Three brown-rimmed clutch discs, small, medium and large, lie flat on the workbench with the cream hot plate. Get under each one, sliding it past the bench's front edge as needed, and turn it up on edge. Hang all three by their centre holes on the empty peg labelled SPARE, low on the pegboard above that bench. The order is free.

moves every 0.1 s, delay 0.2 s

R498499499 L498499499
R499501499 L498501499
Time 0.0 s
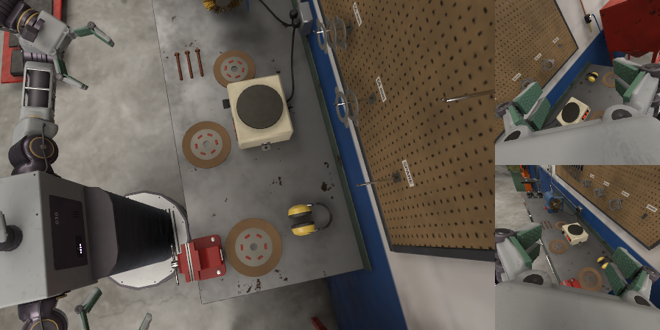C577 R430688218537540584590508456112e392743110 L407676352583534456448518417112e324746404

R499507499e501509500 L499507499e500508500
R499515499e500517500 L499515499e500516500
R498524499e497523499 L499522500e502524500
R498524499e497524499 L499523500e502525500
R498522499e498523499 L498521499e501523500
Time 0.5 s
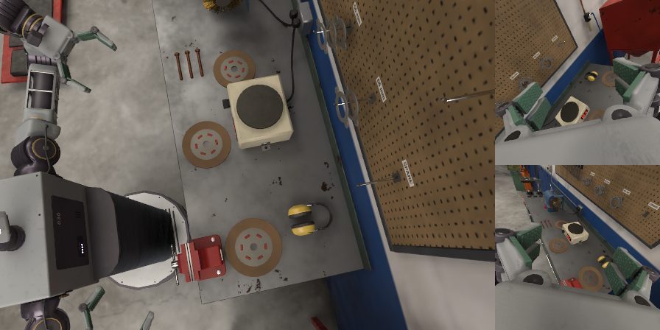C577 R430695218537541584590508456112e391749109 L407683352583534455448518417112e325753404

R498517499e500519500 L498517499e498517500
R498516499e500517500 L498515499e498516500
R499515498e500516500 L498514499e499515500
R499514499e500515500 L499514499e499514500
R499513499e500514500 L499513499e498513501
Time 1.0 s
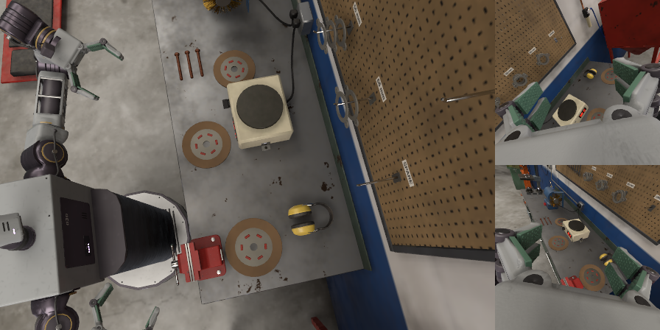C577 R430705218537540584590508456112e391758109 L407693352583534456448518417112e325762404

R499516499e501517500 L499515500e499516500
R498515499e502517501 L498515500e497515500
R498508499e504512502 L498508499e494508501
hold
hold
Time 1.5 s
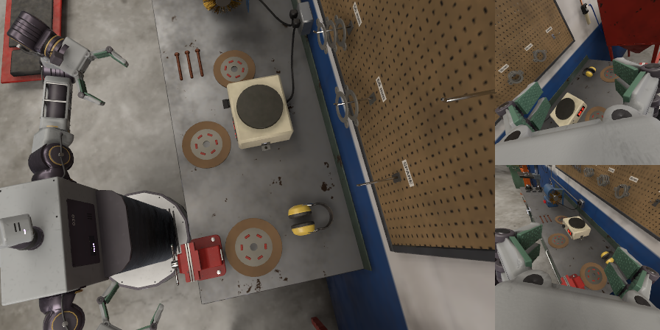C577 R430713218537541584590508456112e391767109 L407701352583534455448518417112e325771404

hold
R499500500
hold
L502504503500499500460
L508512510499497502460
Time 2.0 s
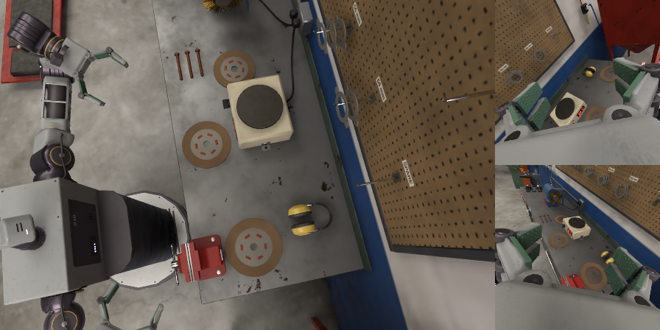C577 R430714218537541584590508456112e392768110 L407701352583534456448518417112e324771404

L515522517497494503460
L520530523496492504460
L523535527496491505460
L524536529496490505478
L523536529496490506500
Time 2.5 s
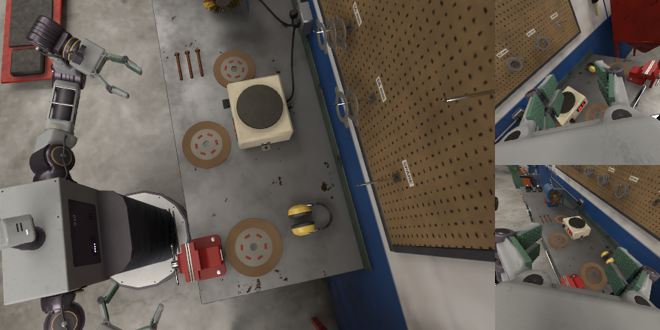C577 R430714218537541584590508456112e392768110 L415712361585537462455512411059e329781403

L523536528496490506500
L524535528496490505500
L524536528496490505500
L524536528496490506500
L524536529496490506500
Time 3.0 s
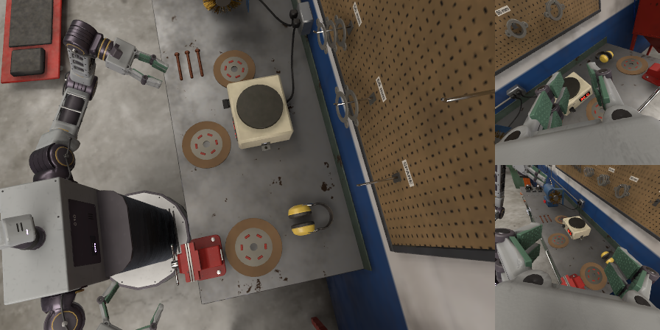C577 R430714218537541584590508456112e392768110 L429732377587542474471500404044e332796400

L524536529497490505500
L524536529497490505500
L524535528496490505500
L523535528496490505500
L523536529496490505500
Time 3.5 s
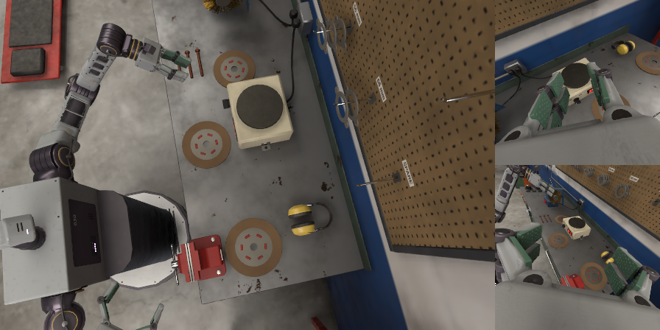C577 R430714218537541584590508456112e392768110 L443753393586550486489491401044e331803397

L524535529496490505500
L524535528496490505500
L524535528496489505500
L523535529496489505500
L523535528497490505500
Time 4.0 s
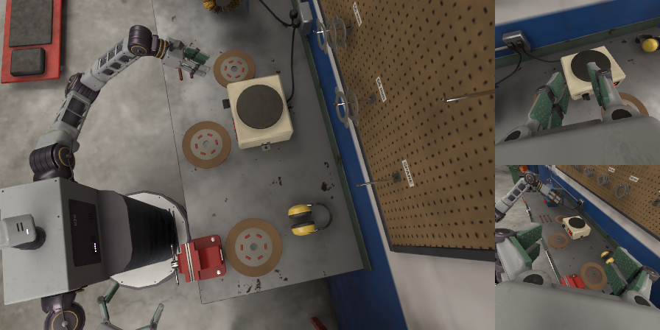C577 R430714218537541584590508456112e392768110 L458775411581558498511481402044e331801398

L522536527497490504500e517501499
L522537527496490504500
L522538526496490505500
L521538526496490505500
L520539525496490504500
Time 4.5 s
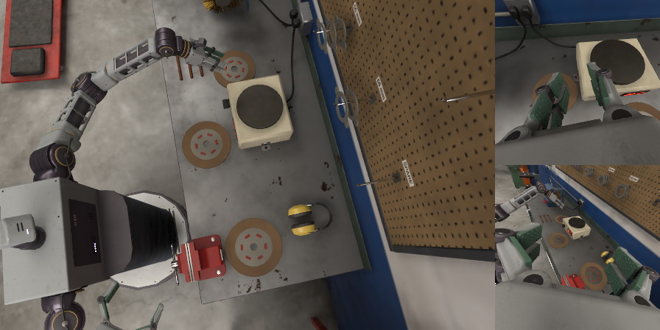C577 R430714218537541584590508456112e392768110 L470795425575565506528476407044e338801398

L519540523496490504500
L518540522497490505500
L517540522497490505500
L515536519497490504500
L512528515498492503500
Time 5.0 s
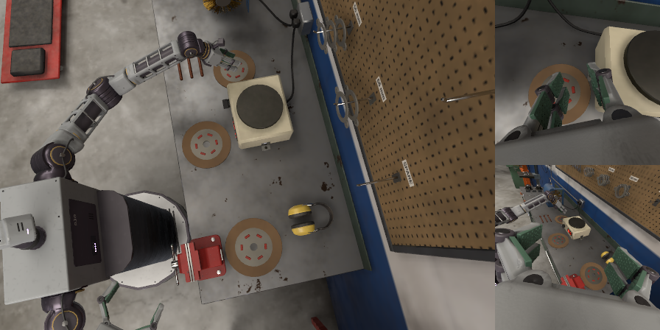C577 R430714218537541584590508456112e392768109 L481818438567573513546472416044e352804394

L507517510499495502500
L502505505
hold
hold
hold
